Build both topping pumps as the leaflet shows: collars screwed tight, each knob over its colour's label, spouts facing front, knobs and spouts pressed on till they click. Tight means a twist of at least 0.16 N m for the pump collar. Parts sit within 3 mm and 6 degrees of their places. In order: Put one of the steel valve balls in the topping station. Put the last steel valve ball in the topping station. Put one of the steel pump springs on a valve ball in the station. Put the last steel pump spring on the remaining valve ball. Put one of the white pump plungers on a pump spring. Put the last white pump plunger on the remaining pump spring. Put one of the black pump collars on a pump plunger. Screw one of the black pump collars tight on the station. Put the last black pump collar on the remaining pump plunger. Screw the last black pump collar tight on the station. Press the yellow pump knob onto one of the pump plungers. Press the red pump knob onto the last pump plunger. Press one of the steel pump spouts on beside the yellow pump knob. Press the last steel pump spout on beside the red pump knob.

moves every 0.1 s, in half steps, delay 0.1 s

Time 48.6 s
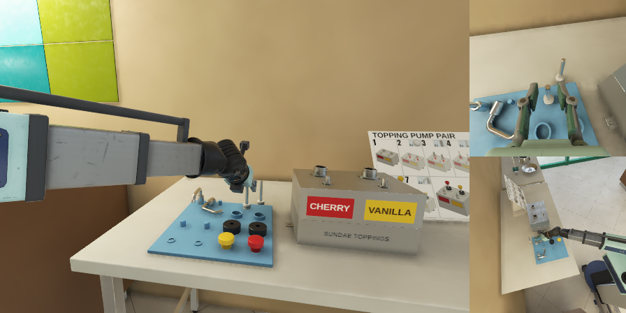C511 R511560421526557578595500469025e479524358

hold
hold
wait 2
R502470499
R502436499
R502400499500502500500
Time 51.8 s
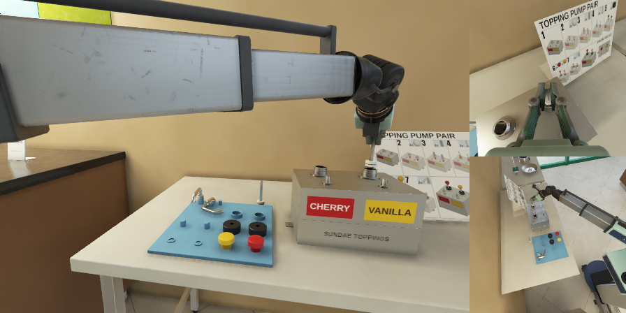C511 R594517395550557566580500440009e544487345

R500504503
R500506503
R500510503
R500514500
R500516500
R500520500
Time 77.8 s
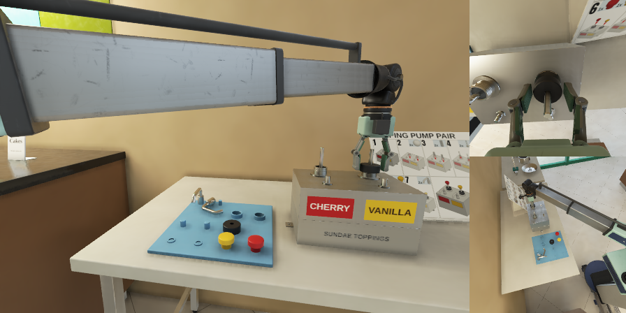C511 R594536396500600500599500489058e573481382

R500500500500348500500
R500500500500348500500
R500500500500348500500
R500500500500346500500
R500500500500346500500
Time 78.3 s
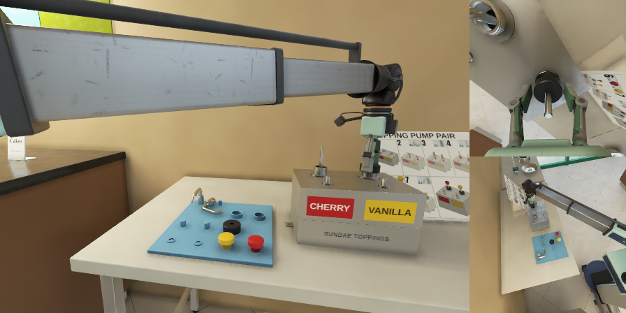C511 R594536396500600500562500579058e573481382

R500500500500346500500
R500500500500348500500
R500500500500348500500
R500500500500348500500
R500500500500346500500
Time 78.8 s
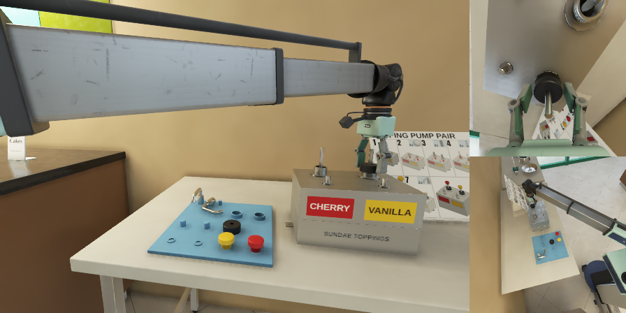C511 R594536396500600500464500593058e573481382

R500500500500346500500
R500500500500346500500
R500500500500348500500
R500500500500348500500
R500500500500348500500
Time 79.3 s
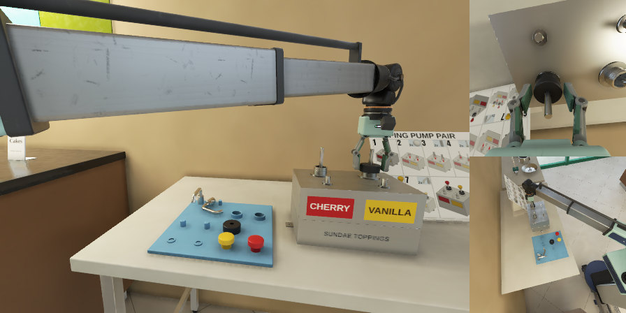C511 R594536396500600500402500517058e574481382

R500500500500346500500
R500500500500346500500
R500500500500346500500
R500500500500348500500
R500500500500348500500
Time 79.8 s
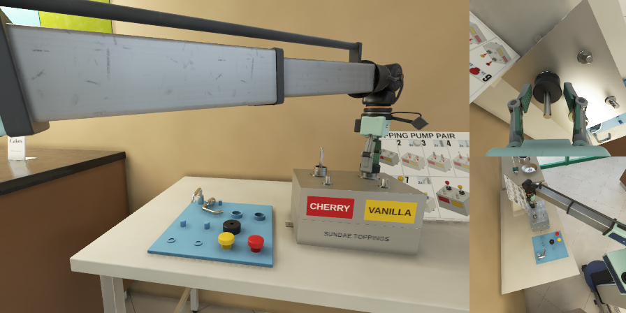C511 R594536396500600500434500425058e574481382

R500500500500348500500
R500500500502350499500
R500500500502384499500
R500500500500428500500
hold
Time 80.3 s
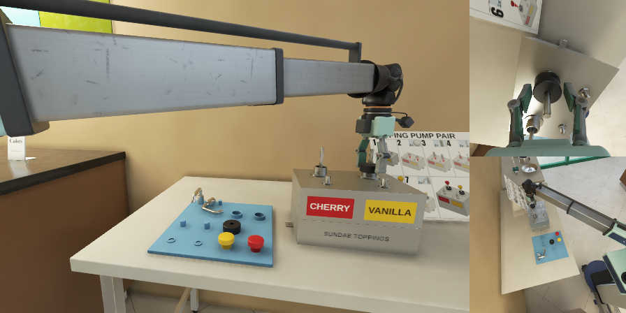C511 R594536396500600500522500402058e574481382

R500500500500488500486
hold
hold
hold
R500500500500502500500
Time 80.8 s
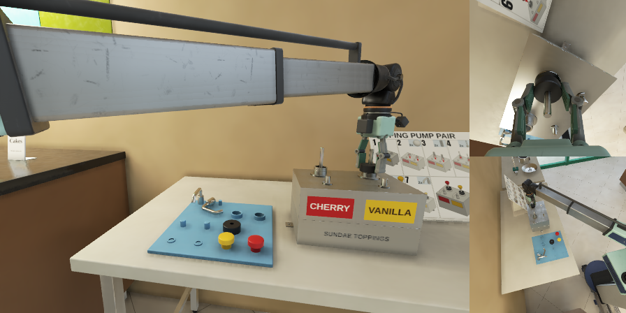C511 R594536396500600500531500405049e573481382

R500500500498536501500
R500500500498582501495
R500500500500620500500
R500500500500640500500
R502500499500648500500
